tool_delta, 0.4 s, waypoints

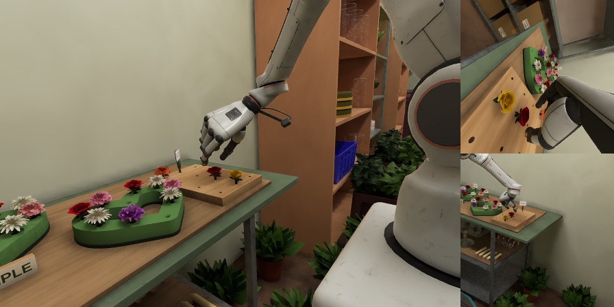R -62 206 794, -41 81 43, -72 0 -70, 35, tips 21 28 176, 21 105 178, 9 62 105, -14 57 93, -30 55 84. Base. Camera 318, -1 24 97, 100 6 0

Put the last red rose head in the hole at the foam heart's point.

R516500524500500500499t500501500i500500500m500500500r500500500l500500500 B500500500
